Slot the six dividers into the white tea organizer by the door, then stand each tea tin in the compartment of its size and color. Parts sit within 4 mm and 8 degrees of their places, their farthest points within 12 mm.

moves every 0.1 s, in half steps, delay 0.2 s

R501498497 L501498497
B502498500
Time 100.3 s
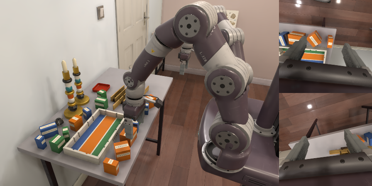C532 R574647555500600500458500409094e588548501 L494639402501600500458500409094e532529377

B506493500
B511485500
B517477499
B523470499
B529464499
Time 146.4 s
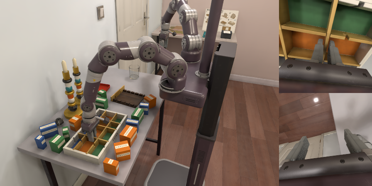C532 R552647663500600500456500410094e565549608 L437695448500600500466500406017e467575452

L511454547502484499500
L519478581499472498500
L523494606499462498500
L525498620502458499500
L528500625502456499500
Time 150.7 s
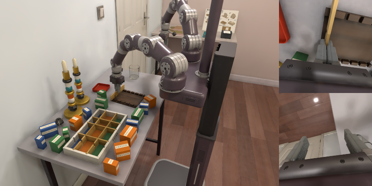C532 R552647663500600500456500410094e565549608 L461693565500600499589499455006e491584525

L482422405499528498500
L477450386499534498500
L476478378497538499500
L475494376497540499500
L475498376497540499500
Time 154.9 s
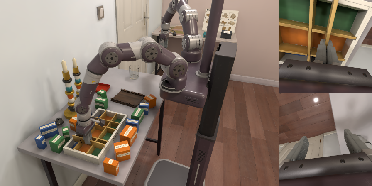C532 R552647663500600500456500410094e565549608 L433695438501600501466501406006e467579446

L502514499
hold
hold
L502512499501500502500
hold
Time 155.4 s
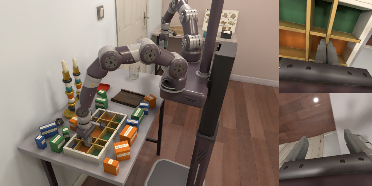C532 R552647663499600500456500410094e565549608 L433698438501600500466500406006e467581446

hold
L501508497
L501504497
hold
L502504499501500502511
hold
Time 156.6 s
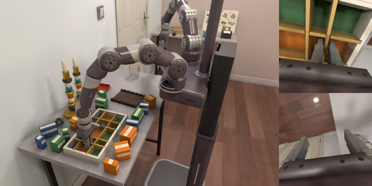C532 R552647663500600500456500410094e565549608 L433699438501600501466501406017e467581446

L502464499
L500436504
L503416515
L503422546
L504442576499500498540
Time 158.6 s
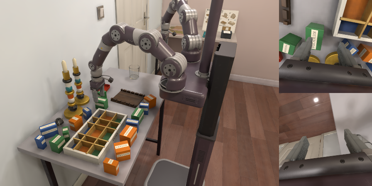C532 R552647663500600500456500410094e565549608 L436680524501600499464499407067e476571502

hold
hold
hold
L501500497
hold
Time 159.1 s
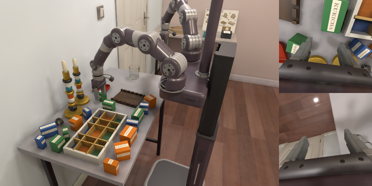C532 R552647663500600500456500410094e565549608 L436682528501600500463500407067e476574503

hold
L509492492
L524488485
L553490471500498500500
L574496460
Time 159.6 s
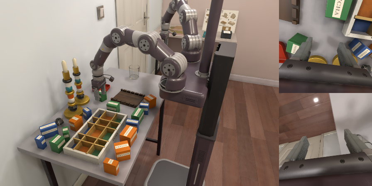C532 R552647663500600500456500410094e565549608 L437682527501600500463500407067e477571503

L568502461
L545508474
L522508486
L507502493
hold
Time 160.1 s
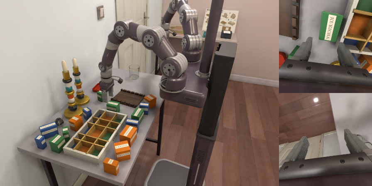C532 R552647663500600500456500410094e565549608 L451682520501600500464500407067e481565501

hold
hold
hold
hold
L501498497
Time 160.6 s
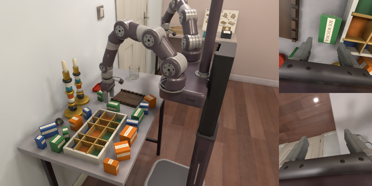C532 R552647663500600500456500410094e565549608 L451682519501600499464500407067e481565501

hold
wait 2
L515508490501498502500
L529516482
L532524479500498500500
L527526483
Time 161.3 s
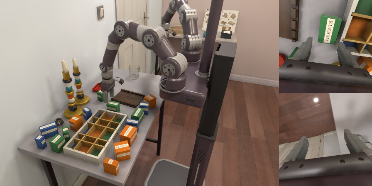C532 R552647663500600500456500410094e565549608 L453683518500600500465500406067e481565501

L517532489
L507532496
L501522497
hold
hold
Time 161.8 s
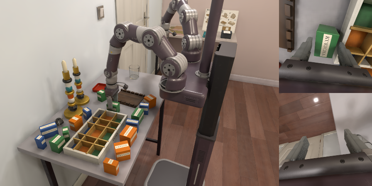C532 R552647663500600500456500410094e565549608 L458691516501600499465500406067e480570502

L502498496500500500460
L501498497500500500460
L501498497500500500460
L502498499502500499490
L502498499502500499490
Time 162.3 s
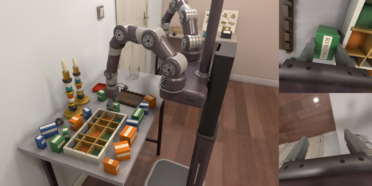C532 R552647663500600500456500410094e565549608 L458692516501600499465500406051e480570502

L501498497500500500490
hold
hold
hold
hold
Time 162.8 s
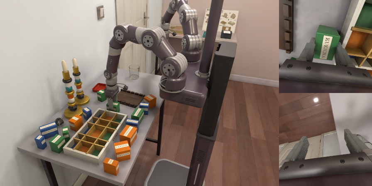C532 R552647663500600500456500410094e565549608 L458691516501600499465500406051e480570501

L501482497
L502462496501496502500
L504438488501484502500
L509424477500468500500
L515438460501442497500
L521464444501420497500
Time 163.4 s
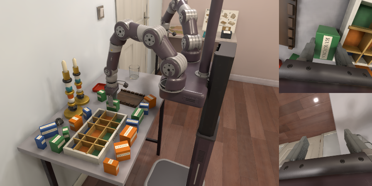C532 R552647663500600500456500410094e565549608 L458682515500600500473500404051e484560498

L523486435499408498500
L522494434500404500500
L524498434500402500500
L524500434500404500500
L524500437499408498500
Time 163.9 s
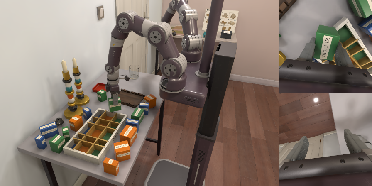C532 R552647663500600500456500410094e565549608 L463676500500600501546500411051e485553488

L521500444499418498500
L516508459500440500500
L508516476500466500500
L504512488500484500500
hold
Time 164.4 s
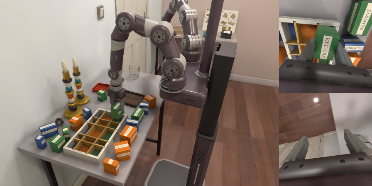C532 R552647663500600500456500410094e565549608 L468677487501600501593500462051e484553481

hold
hold
L501518497
L501536497
L499544498
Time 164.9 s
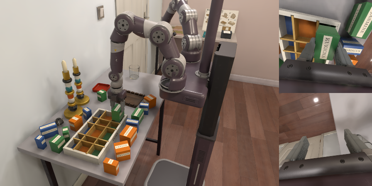C532 R552647663500600500456500410094e565549608 L468678487501600500594500466051e483554481

L501538497
L501532497
L501526497
L503514498498500501500
hold
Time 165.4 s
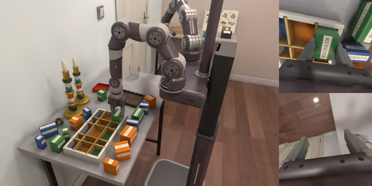C532 R552647663500600500456500410094e565549608 L468689487501600500594499466051e479563483

L501502497
L501502497500500500500
hold
L502502496500500500510
L502502496500500500508
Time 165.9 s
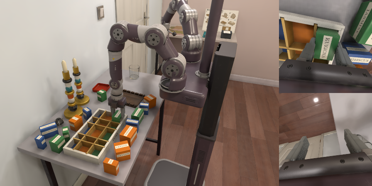C532 R552647663500600500456500410094e565549608 L468690487501600500594499466051e478564483

hold
hold
L502496499
L502484499
L504470500
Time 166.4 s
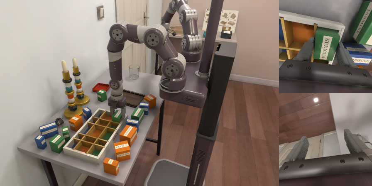C532 R552647663500600500456500410094e565549608 L468690486501600500594499466059e477564483

L521454503
L543446508500502500508
L571462514500504500500
L595482522500504500500
L603496524500504500500
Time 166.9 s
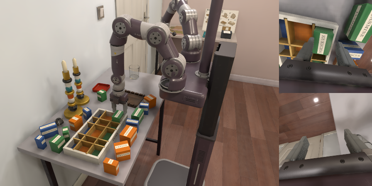C532 R552647663500600500456500410094e565549608 L474680488500600500594500465067e485553485

Re500502500 L595500522502504499500e536500548
L568508513
L539516506
L517514501
hold
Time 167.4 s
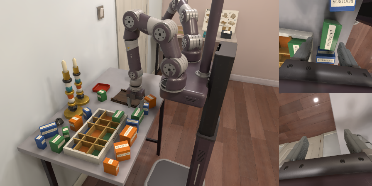C532 R552647663500600500456500410094e565549608 L496681493500600499593500462067e492554496

L501500497500502500500
hold
hold
L501518494500498500500
L502538492500496500500
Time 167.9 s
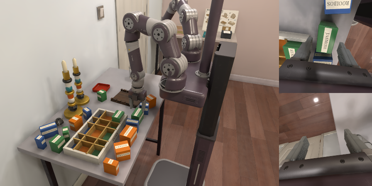C532 R552647663500600500456500410094e565549608 L497682494500600499592499461067e492555496

L502544492
L501538494
L502522496
L502508496
hold
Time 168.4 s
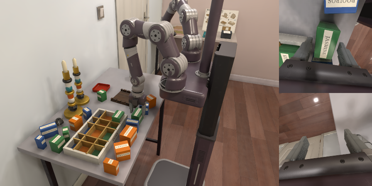C532 R552647663500600500456500410094e565549608 L497691493501600499593499463067e488565499

hold
L501498497500500500460
L501498497500500500460
L501500497500500500460
L501500497500500500490
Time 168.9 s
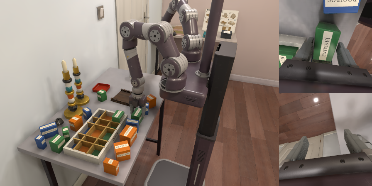C532 R552647663500600500456500410094e565549608 L497691493500600499593499463050e488565499

L501500497500500500490
L501500497500500500490
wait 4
L502480499
L501458497
L496428493
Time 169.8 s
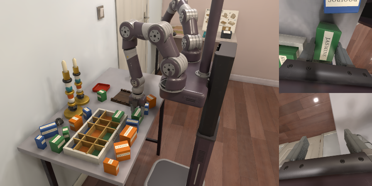C532 R552647663500600500456500410094e565549608 L497690493501600499593499463051e488564498

L486406483
L462396460
L437396436500498500500
L418402417
L411416410
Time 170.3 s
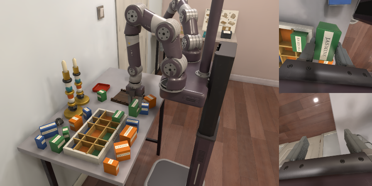C532 R552647663500600500456500410094e565549608 L489667486500600500593500463051e497540482

L404468402500498500500
L404532402
L405578404497498499500
L409598411497498502500
L431586430
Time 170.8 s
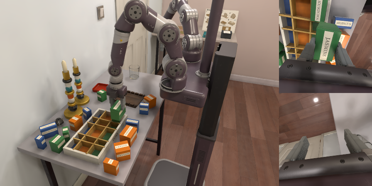C532 R552647663499600500456500410094e565549608 L466664463502600501594499465051e488542463

L462560456
L486528478
L497510492
hold
hold
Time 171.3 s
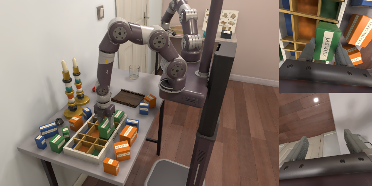C532 R552647663500600500456500410094e565549608 L456678453501600501594500465051e478555455

hold
hold
L502498499
L500498500
hold
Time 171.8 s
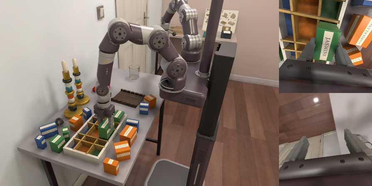C532 R552647663500600500456500410094e565549608 L455679453500600500594500465051e478555456

hold
hold
L502516496
L502534496
L501542497
L501538497
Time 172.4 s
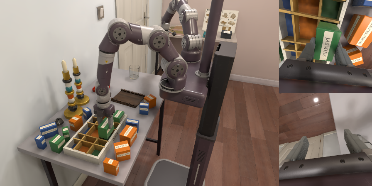C532 R552647663500600500456500410094e565549608 L455681453501600500594500465051e476558455

L502534499
L503528501
L503516501
hold
L502504496500498500500
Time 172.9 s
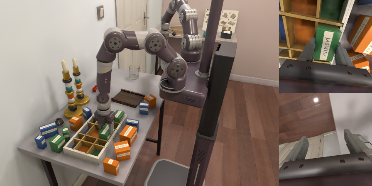C532 R552647663500600500456500410094e565549608 L455690453501600500594499465051e472565455

hold
L502504499
hold
L501498497
hold
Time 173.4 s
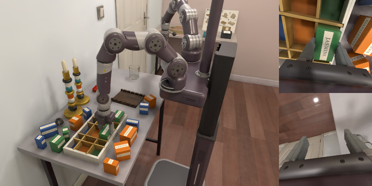C532 R552647663500600500456500410094e565549608 L455690453501600500594499466051e472565455

hold
hold
hold
L502500499500500500510
L502500499500500500508
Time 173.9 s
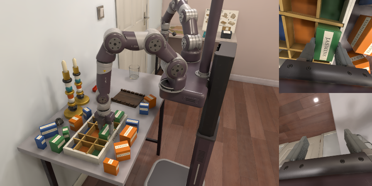C532 R552647663500600500456500410094e565549608 L455690453501600500594499466051e472565455

hold
hold
L502494499
L502484499
L506472501
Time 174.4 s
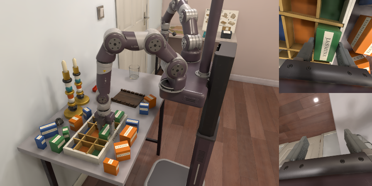C532 R552647663500600500456500410094e565549608 L455690453501600500594499466059e472565455

L520454509
L540446522500498500528
L564460537
L584482549502496499500
Re500498500 L595494555502496499500e540486543
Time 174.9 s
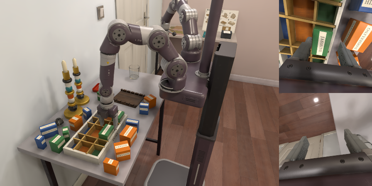C532 R552647663500600500456500410094e565549608 L462680457500600500594500467087e479554459

L595500555500496500500e534492549
Re499500503 L590502551500496500500e516496551
L577504546502496499500
L553514530
L529518515
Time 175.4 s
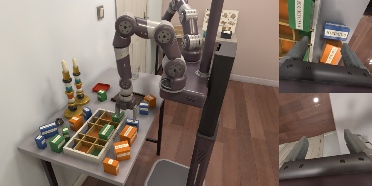C532 R552647663500600500456500410094e565549608 L485679471500600499596500470087e485552471

L512512504
L503504498
L502500496
hold
hold
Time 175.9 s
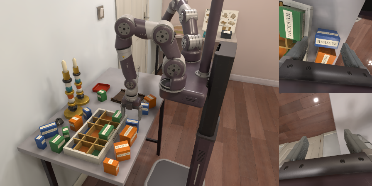C532 R552647663500600500456500410094e565549608 L489682473500600500596500471087e484555474

L503510493500498500500
L503522491500496500500
L503530491500496500500
L502530492500496500500
L501530494
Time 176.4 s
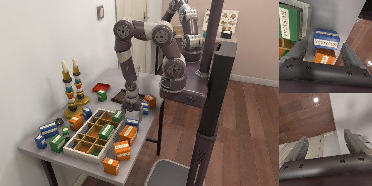C532 R552647663500600500456500410094e565549608 L489686472501600500596499473087e482559473

L503526498
L502516499
hold
hold
L501498497500500500460
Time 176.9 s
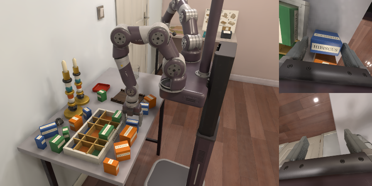C532 R552647663500600500456500410094e565549608 L489691472501600500596499474087e479565473

L501498497500500500460
L501500497500500500460
L502500499500500500490
L502498499500500500490
L502498499500500500490
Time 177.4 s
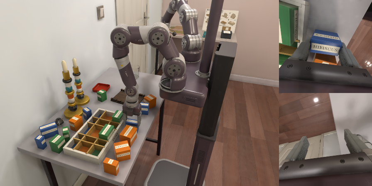C532 R552647663500600500456500410094e565549608 L489691472501600500596499474071e479565473

hold
L501500497
hold
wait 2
L501484497
L501466497
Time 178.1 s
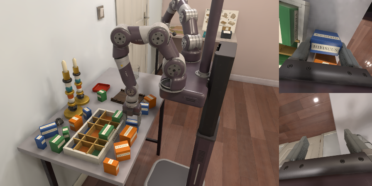C532 R552647663500600500456500410094e565549608 L489691472501600500596499474071e479565473

L496440500500506500500
L487420506500514500500
L466410517502532499500
L445414526502552499500
L423420535500572500500
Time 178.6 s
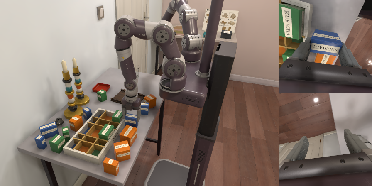C532 R552647663500600500456500410094e565549608 L487678473501600500594499467071e488548473

L407432543500584500500
L401456549502590499500
L398478552500594500500
L401506549501592502500
L402528547501590502500
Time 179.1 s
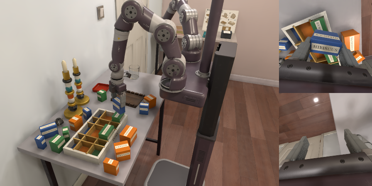C532 R552647663500600500456500410094e565549608 L465661484501600500551499414071e489540478

L405554544501586502500
L413576542501580502500
L436572529502560503500
L463550517502536503500
L485524507502516503500
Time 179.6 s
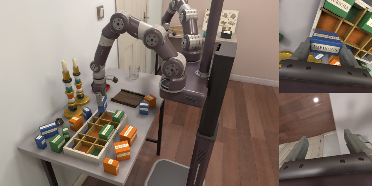C532 R552647663500600500456500410094e565549608 L441674496502600499476500403071e475559485

hold
L501498497
L501498497500500500500
L499500498
L499514498
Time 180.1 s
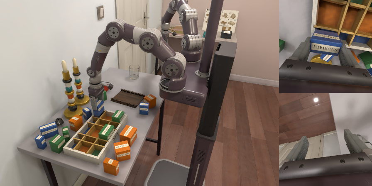C532 R552647663500600500456500410094e565549608 L438678498500600500466500406071e473562486

L501530497
L502540496
L501538497501500502500
L502534499
L503530498
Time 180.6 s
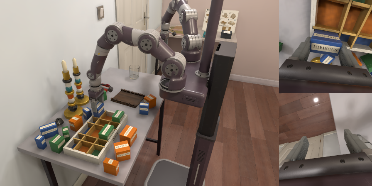C532 R552647663500600500456500410094e565549608 L437685498501600500466500406071e470568487

L501518497
hold
hold
hold
L501500497
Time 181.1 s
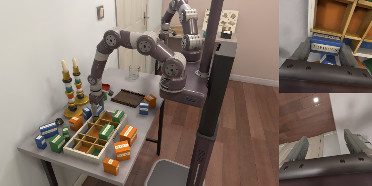C532 R552647663500600500456500410094e565549608 L437690498500600500466500406071e469572487

hold
hold
hold
L501498497
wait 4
L501498497500500500510
L502498499500500500508
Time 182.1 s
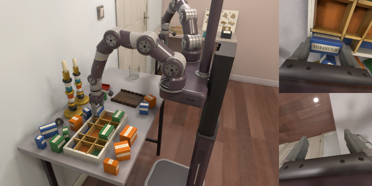C532 R552647663500600500456500410094e565549608 L437690498500600500466500406071e469572487

hold
hold
L502494496
L502484496
L500464493
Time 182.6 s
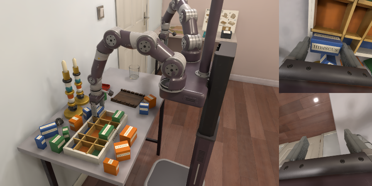C532 R552647663500600500456500410094e565549608 L437690498500600500466500406079e470571487

L496436483
L487426468
L477440446
L474470438499500498500
L481500453
